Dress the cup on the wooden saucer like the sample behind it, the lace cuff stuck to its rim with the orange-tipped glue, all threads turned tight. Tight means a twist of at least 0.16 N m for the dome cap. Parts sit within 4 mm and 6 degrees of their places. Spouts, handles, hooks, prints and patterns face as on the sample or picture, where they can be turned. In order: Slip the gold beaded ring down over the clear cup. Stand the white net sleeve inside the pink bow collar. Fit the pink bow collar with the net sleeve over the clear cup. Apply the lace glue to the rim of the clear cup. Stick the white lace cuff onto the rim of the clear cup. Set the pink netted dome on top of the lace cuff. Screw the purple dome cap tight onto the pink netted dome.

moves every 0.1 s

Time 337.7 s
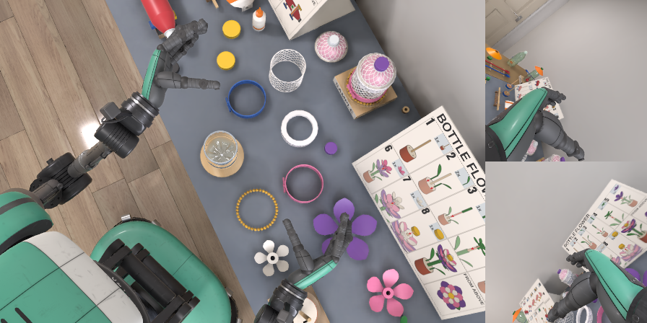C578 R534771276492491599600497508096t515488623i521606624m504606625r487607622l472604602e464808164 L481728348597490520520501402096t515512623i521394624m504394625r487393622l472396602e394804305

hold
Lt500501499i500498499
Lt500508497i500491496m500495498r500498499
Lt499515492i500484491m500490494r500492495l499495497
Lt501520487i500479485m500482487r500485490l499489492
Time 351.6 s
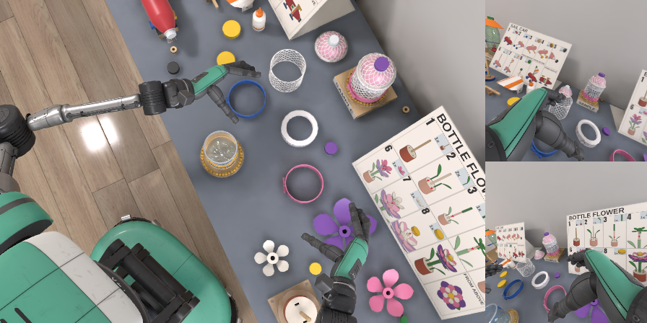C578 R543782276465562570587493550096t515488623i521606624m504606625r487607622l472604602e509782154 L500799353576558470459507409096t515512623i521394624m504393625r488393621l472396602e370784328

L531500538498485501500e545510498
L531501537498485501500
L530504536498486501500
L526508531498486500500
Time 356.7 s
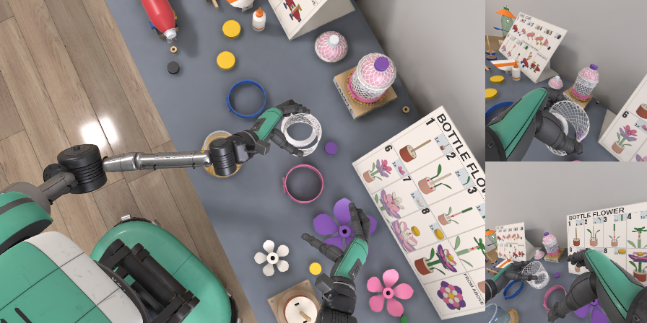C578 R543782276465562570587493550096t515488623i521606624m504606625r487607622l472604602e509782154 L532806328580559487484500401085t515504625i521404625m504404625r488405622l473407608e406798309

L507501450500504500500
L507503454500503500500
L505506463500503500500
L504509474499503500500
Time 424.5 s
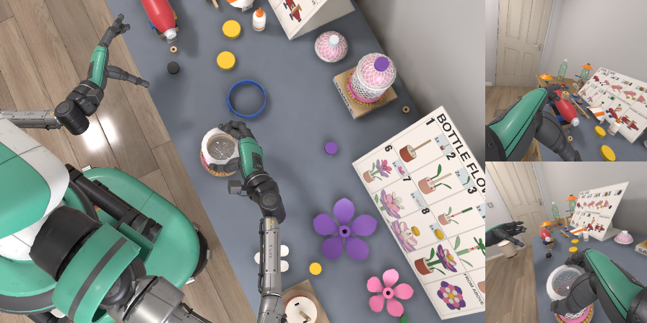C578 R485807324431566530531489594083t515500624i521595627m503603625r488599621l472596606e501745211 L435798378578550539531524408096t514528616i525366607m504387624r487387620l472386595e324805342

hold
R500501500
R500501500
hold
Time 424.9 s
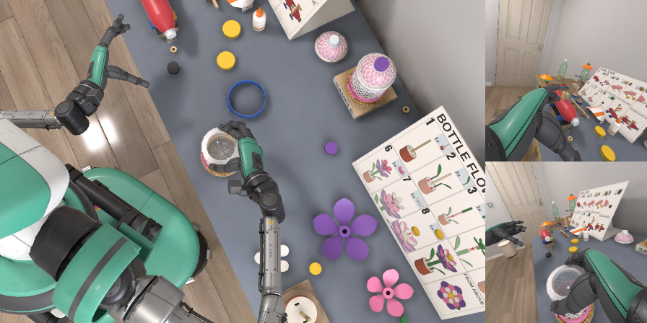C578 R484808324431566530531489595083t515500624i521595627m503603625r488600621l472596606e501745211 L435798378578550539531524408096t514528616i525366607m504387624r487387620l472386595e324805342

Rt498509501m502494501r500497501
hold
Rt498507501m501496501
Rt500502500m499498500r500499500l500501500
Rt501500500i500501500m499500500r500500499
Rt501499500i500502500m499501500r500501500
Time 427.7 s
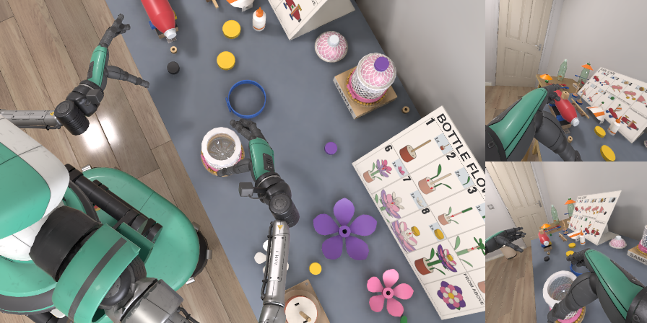C578 R490799321431566530531489594096t515487623i521607624m503608625r487608621l472605602e498745207 L435798378578550539531524408096t514528616i525366607m504387624r487387620l472386595e324805342

hold
R500500500 L500500500e501503494
R502501503501500500500e502499502 L501506499e505521460
R504503506503501499500e504501505 L501513499e514536422
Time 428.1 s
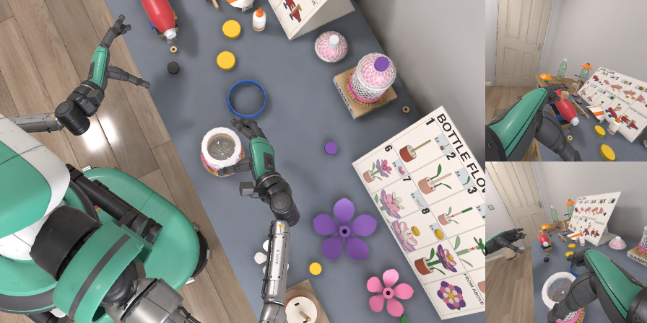C578 R491800322432566531531488594096t515487623i521607624m503608625r487608621l472605601e498745207 L436800378578550538530523408096t514528616i525366607m504387624r487387620l472386595e325808336

R500515502501501500500e504504505 L500518500499500500500e524537403
R497520496499500502500e503500504 L499513501e532522404
R497513495e503490506 L498505501501499500500e535504417
Re502488504 Le524494449
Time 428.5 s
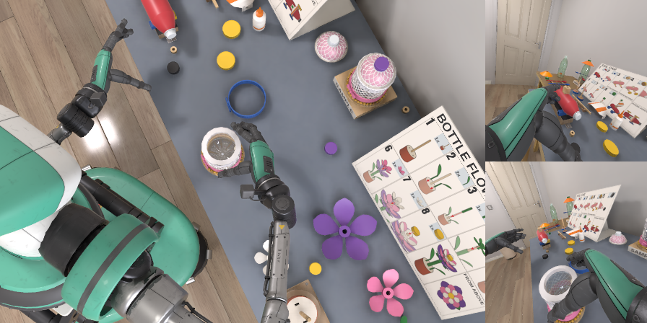C578 R491805321431566530531489594096t515487623i521607624m503608625r487608621l472605601e500744210 L435804378578550538531523408096t514528616i525366607m504387624r487387620l472386595e336818298

hold
hold
hold
hold
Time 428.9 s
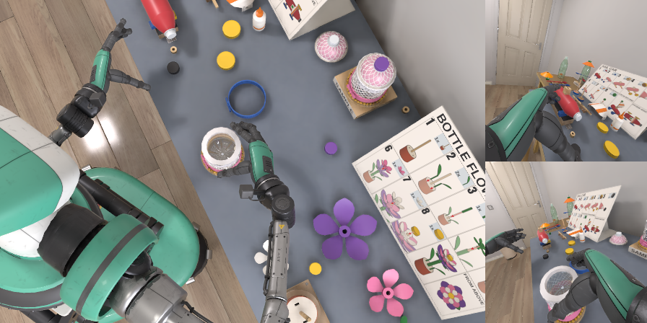C578 R490805321431566530531489594096t515487623i521607624m503608625r487608621l472605601e500743210 L435804378578550539531523408096t514528616i525366607m504387624r487387620l472386595e339817293

Ri499500500m500493500r500498500
Ri497500500m500469496r500479501l500492504
Rt500501500i495499500m501447476r501447487l502467506
Rm503449455r502438457l507439487
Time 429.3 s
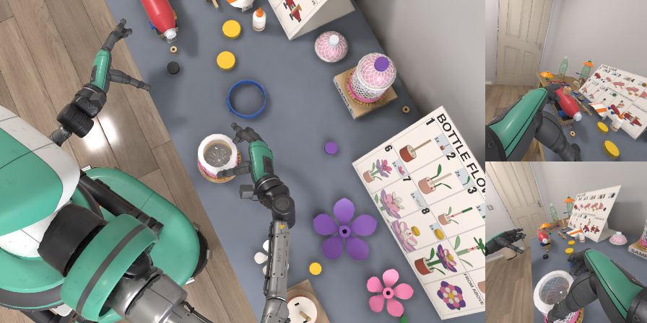C578 R490805321431566530531489594081t515487623i517606624m504561609r488565615l473580608e500743210 L435804378578550539531523408096t514528616i525366607m504387624r487387620l472386595e339817293

Ri497499500m503471461r502460448l507446458
Rr502487465l506474455
Rm500498493r501500485l501496475
Rm500499495r500500495l500500494
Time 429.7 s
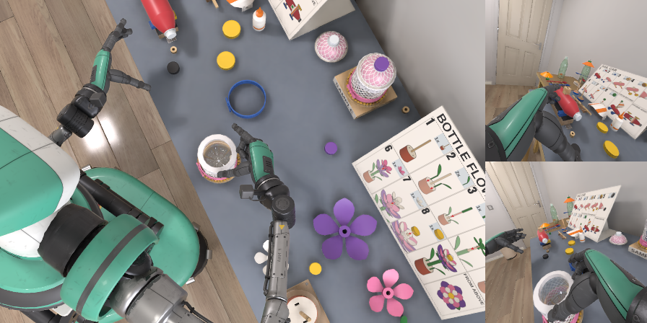C578 R490805321431566530531489594072t515488623i515605624m506544578r490540568l479539563e500743210 L435804378578550539531523408096t514528616i525366607m504387624r487387620l472386595e339817293

Rl500500498
Rl500500498
Rm500500499
Rl500500498
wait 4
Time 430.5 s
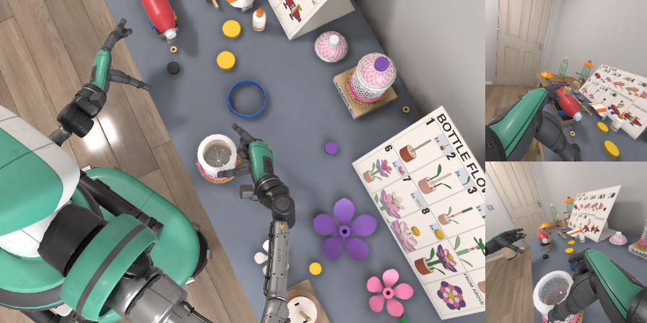C578 R490805321431566530531489594072t515488623i515605624m506543574r490540567l478539559e500743210 L435804378578550539531523408096t514528616i525366607m504387624r487387620l472386595e339817293

Re501494502
R500499500e502491505
Re502489505
R501499500500501500500e502489506
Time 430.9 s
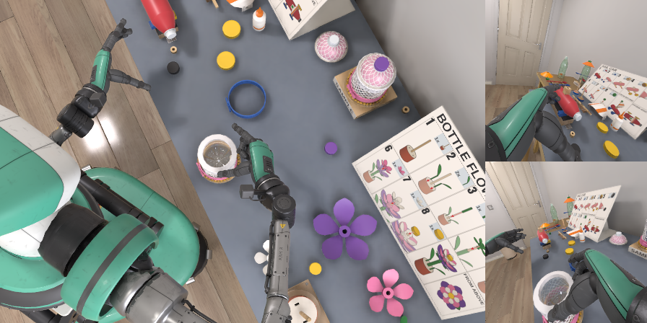C578 R490805321431566530531489595071t515488623i515605624m506543574r490540567l478539559e501740212 L435804378578550539531523408096t514528616i525366607m504387624r487387620l472386595e339817293

Re502488506
Re502488507
Re502488507
Re502487508
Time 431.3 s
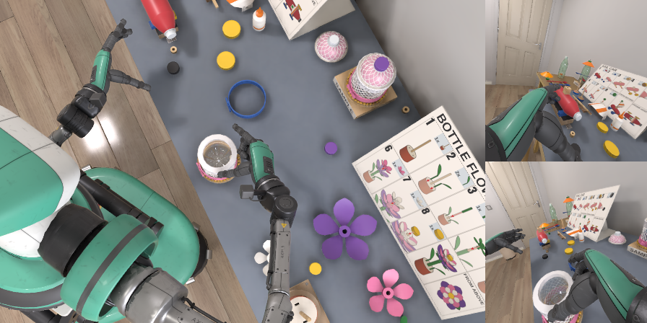C578 R490805321431566530531490594071t515488623i515605624m506543574r490540567l478539559e502735214 L435804378578550539531523408096t514528616i525366607m504387624r487387620l472386595e339817293

Re502485509
R500500499e502484511
R501499499e501483512
Re501483513
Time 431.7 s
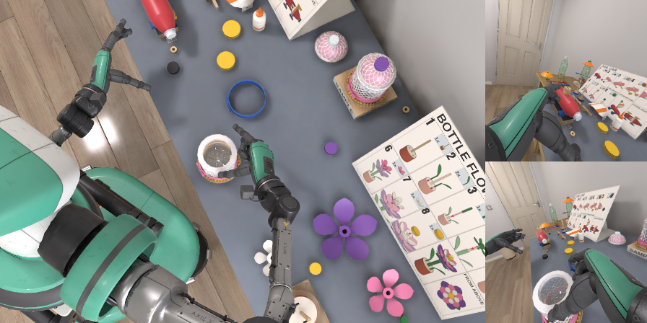C578 R490805321431566530531489595071t515488623i515605624m506543574r490540567l478539559e502728219 L435804378578550539531523408096t514528616i525366607m504387624r487387620l472386595e339817293

R500500500501501500500e501483514
Re501482516
R500500500e501483518
R501500500e500483519
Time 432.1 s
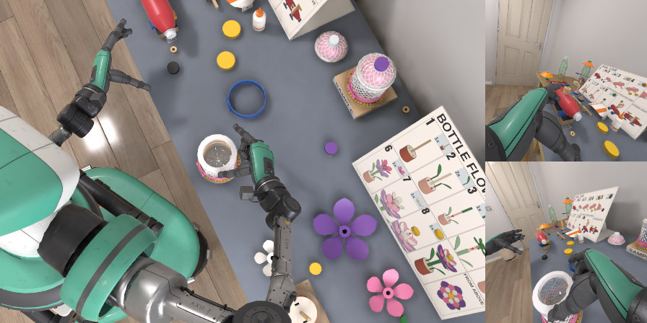C578 R490805321431566531531489594071t515488623i515605624m506543574r490540567l478539559e503721225 L435804378578550539531523408096t514528616i525366607m504387624r487387620l472386595e339817293

Re499482521
Re498481523
R501498501500501500500t500509502i500498501e497482522
R503495503500504500500t500514502i500493502e497490508
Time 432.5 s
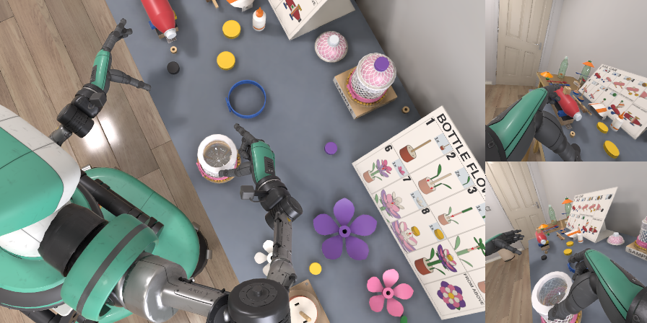C578 R491805321431566531532489594066t515492624i515604624m506543574r490540567l478539559e502713235 L435804378578550539531523408096t514528616i525366607m504387624r487387620l472386595e339817293

R507491507500507501500t500517501i500488501e497496495
R513489513500512501500t500512500i500489500
R519490518500516501500t500511500i500492499
R522493523499518501500t500508500i500491500
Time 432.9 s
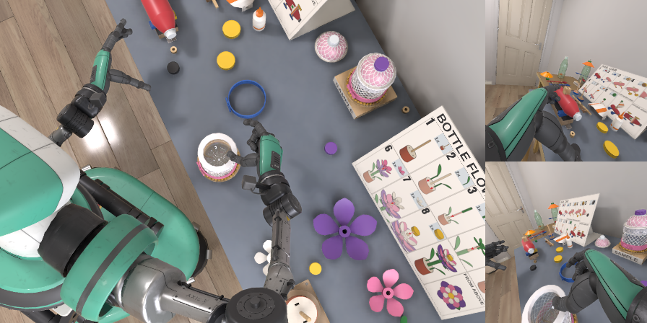C578 R497801328437565543549489586042t515509624i515589625m506543574r490540567l478539559e501714231 L435804378578550539531523408096t514528616i525366607m504387624r487387620l472386595e339817293

R524497525499518501500t500508500i500488500
R525500526500518501500i500488500
R525501525500518501500i500496500
R522501521500516501500t500502500i500497500
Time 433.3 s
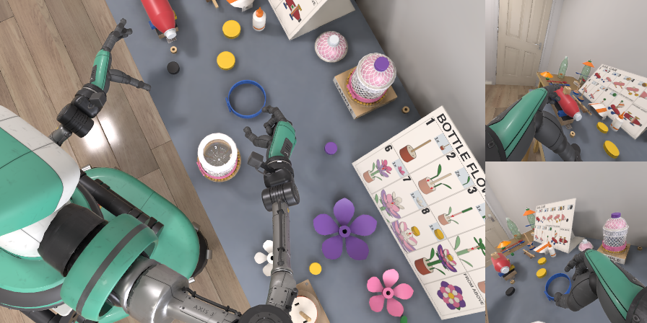C578 R508800339449564558569491572030t515516624i515578626m506543574r490540567l478539559e504728224 L435804378578550539531523408096t514528616i525366607m504387624r487387620l472386595e339817293

R519501515500514501500t500498500i500499500e497588467
R514502514500511501500t500508499i501489498m500500499r500501498e490595476
R512501518500510501500t500501500i500499500m500501500r500501499
R516502524500513500500t500501500m500500501
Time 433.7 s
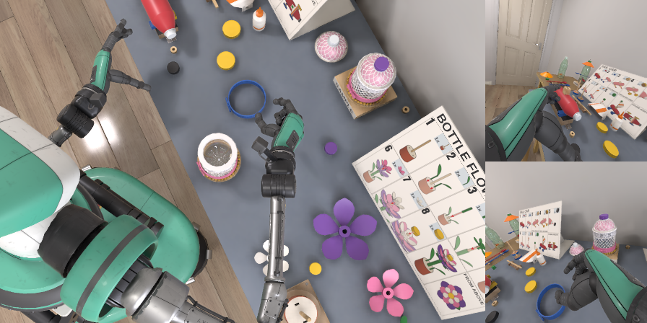C578 R514801345458563565580492559025t515519624i516573625m506544574r490540565l478539559e502762215 L435804378578550539531524408096t514528616i525366607m504387624r487387620l472386595e339817293

R522504526500517501500m500500501r500500501
R524503527500519501500
R524502527500520501500
R524503527499520501500
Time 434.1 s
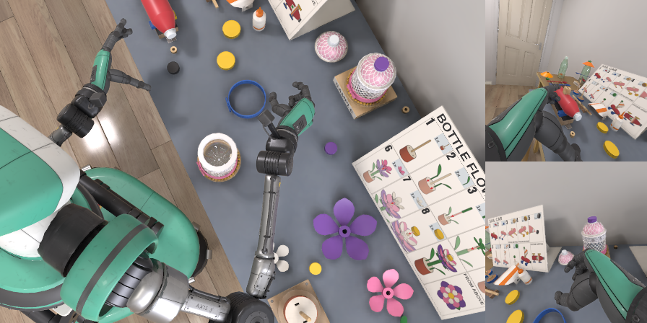C578 R525802357475562574593494536027t515518624i515576626m506544575r490540566l478539559e497787228 L435804378578550539531523408096t514528616i525366607m504387624r487387620l472386595e339817293

R525503527499519501500
R525503528500519501500
R525503527500519501500e491519545
R524504527500520501500e492513546
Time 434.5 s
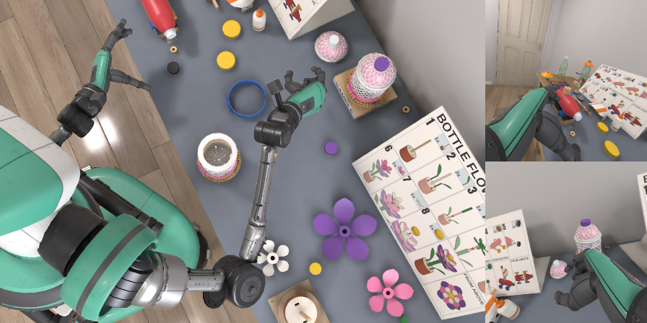C578 R535802367492562578599496514027t515518624i515576626m506544575r490540566l478539559e493798246 L435804378578550539531523408096t514528616i525366607m504387624r487387620l472386595e339817293

R524504527500520501500
R524504528500519501500
R524505527499519501500
R523507525499520501500
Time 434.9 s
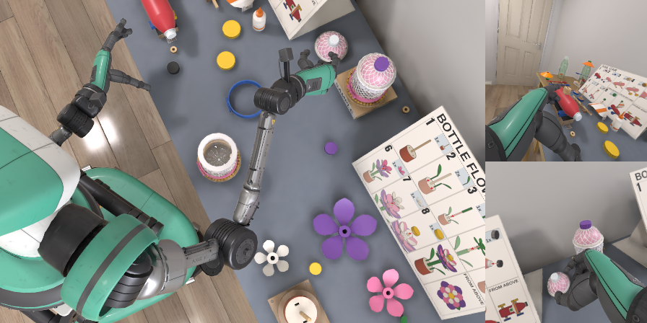C578 R547804380514562577599498484027t515518624i515576626m506544575r490540566l478539559e489801267 L435804378578550539531523408096t514528616i525366607m504387624r487387620l472386595e339817293

R521510523500519501500
R518513519500519501500
R514514514499517501500
R509513509499514500500
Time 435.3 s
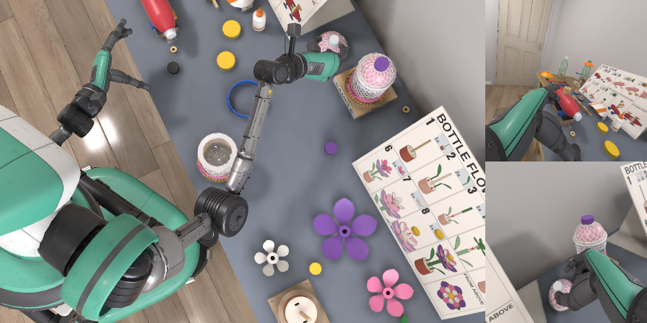C578 R554808387531563571592500460027t515518624i515576626m506544575r490540566l478539559e484797284 L435804378578550539531523408096t514528616i525366607m504387624r487387620l472386595e339817293

R506510504500510500500
hold
R501501499500502500500
hold
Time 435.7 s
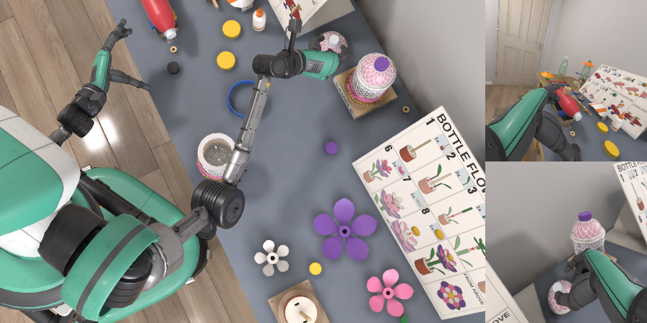C578 R555810388536563569589500454027t515518624i515576626m506544575r490540566l478539559e483795289 L435804378578550539531523408096t514528616i525366607m504387624r487387620l472386595e339817293

hold
R501505503
R502510506
R503515509
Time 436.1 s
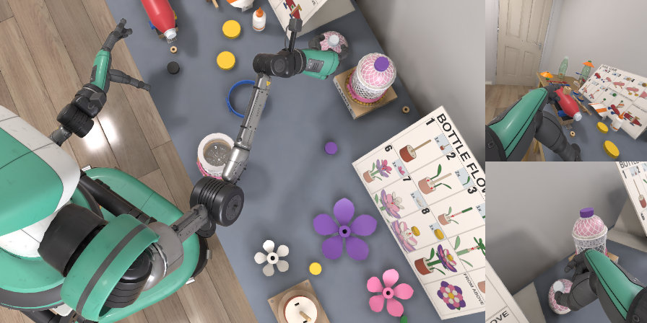C578 R556813390536563569589500454027t515518624i515576626m506544575r490540566l478539559e482795290 L435804378578550539531523408096t514528616i525366607m504387624r487387620l472386595e339817293

R504518510
R505517510
R504515509
R503510507
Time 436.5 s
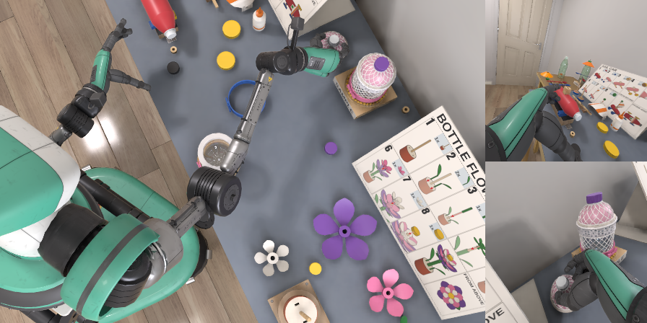C578 R558820394536563569589500454027t515518624i515576626m506544575r490540566l478539559e481791295 L435804378578550539531523408096t514528616i525366607m504387624r487387620l472386595e339817293

R501506504
R500502502
hold
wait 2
Rt500506500i500494500
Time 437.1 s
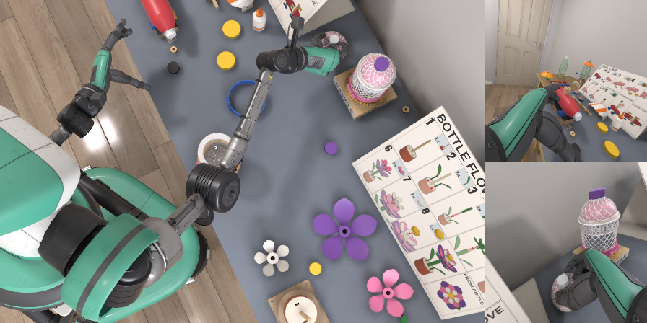C578 R558821394536563569589500454026t515518624i515576626m506544575r490540566l478539559e480790297 L435804378578550539531523408096t514528616i525366607m504387624r487387620l472386595e339817293

Rt500512500i500488500
Rt500512500i500487500
Rt500510500i500494500
Rt500499500
Rt500504498i501493497m500500499r500500499
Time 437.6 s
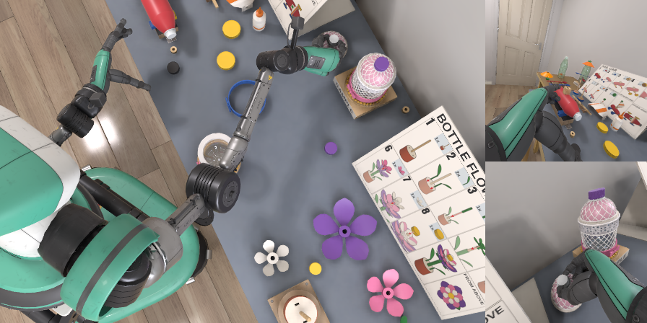C578 R558821394536563569589500454011t515528625i515566626m506544575r490540566l478539559e480790297 L435804378578550539531523408096t514528616i525366607m504387624r487387620l472386595e339817293

Rt501510497i502487496m500500497r500500497l501501498
Rt501512496i502488496
Rt500507498i500494498m500500497r500500497l501501497
Rt500505499i500495499m500500497r500500497
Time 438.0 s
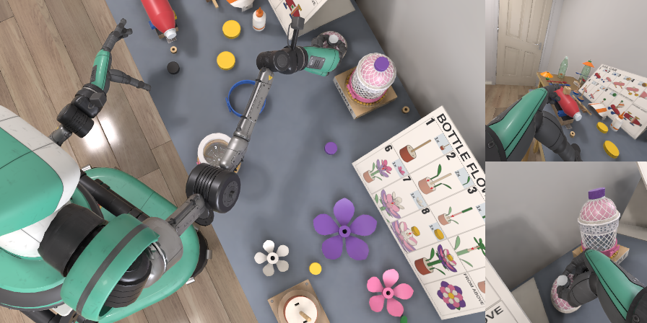C578 R558821394536563569589500454010t515528624i516563625m506544572r490540563l479540557e480790297 L435804378578550539531523408096t514528616i525366607m504387624r487387620l472386595e339817293

R500497499m500500497r500500497l500500498
R499492499500499500500m500500497r500500497l500500498
R497486495500496500500m500500497l500500498e507507486
R492480490500492500500e511514474
